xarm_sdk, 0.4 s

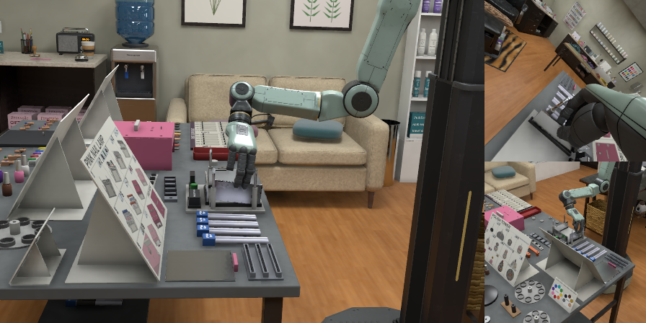R 527 84 84, 14 12 -98, -4 99 11, 0, tips 20 46 149, 30 65 150, 8 65 150, -13 52 67. Base. Camera 677 1608 577, -10 -96 -27, -100 9 4
arm.set_servo_cartesian([527.3, 83.7, 84.5, 173.3, 8.0, -178.8])
arm.set_gripper_position(0)
arm.move_thumb(19.8, 46.1, 148.5)
arm.move_index(30.5, 65.4, 149.6)
arm.move_middle(7.7, 65.2, 149.8)
arm.move_ring(-13.3, 51.6, 67.2)
base.move(0.0, 0.0, 0.0)

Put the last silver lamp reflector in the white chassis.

arm.set_servo_cartesian([524.0, 88.9, 80.3, 175.3, 6.5, -178.6])
arm.move_thumb(20.3, 53.3, 146.5)
arm.move_index(29.9, 61.6, 148.9)
arm.move_middle(7.4, 61.6, 148.1)
arm.move_ring(-13.3, 51.7, 67.2)
